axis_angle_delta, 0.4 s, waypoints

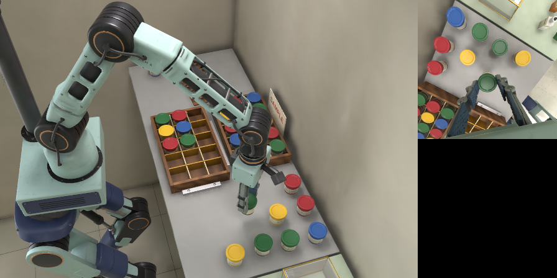R 477 -186 117, 1 0 -100, -63 -78 -1, 47. Base. Camera 255 -836 1130, 12 65 -75, 98 -18 0

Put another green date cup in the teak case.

position: -3.2 15.8 0.7; rotation: 0.45 0.89 -0.01 0.3; gripper: 4.4
